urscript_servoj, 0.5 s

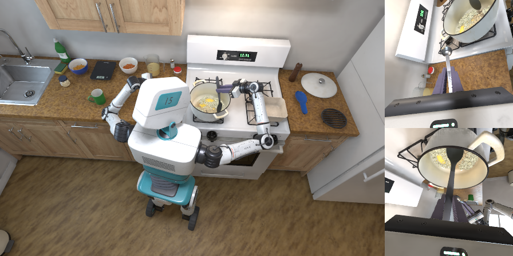R joints 73 54 -45 90 -66 76 143, 541 -169 1179, 25 80 -55, -95 30 0, 23. L joints 43 45 -12 130 -117 94 -28, 501 201 1132, 68 -37 -64, -74 -35 -58, 13. Torso joints 392. Base. Camera -464 -267 2216, 54 14 -83, 29 -96 2
servoj([1.2712, 0.9360, -0.7803, 1.5683, -1.1435, 1.3343, 2.4871]) # right
rq_move(210) # right
servoj([0.7566, 0.7825, -0.2066, 2.2704, -2.0479, 1.6430, -0.4859]) # left
rq_move(230) # left
set_torso([0.392])
set_base([0.000, 0.000, 0.0000])

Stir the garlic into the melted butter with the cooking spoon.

servoj([1.3502, 0.6820, -0.8923, 1.4716, -1.3023, 1.2350, 2.5915]) # right
rq_move(253) # right
servoj([0.2152, 0.8457, 0.3612, 2.3317, -1.9136, 1.5970, -0.4372]) # left
rq_move(254) # left
set_base([0.000, 0.000, 0.0001])
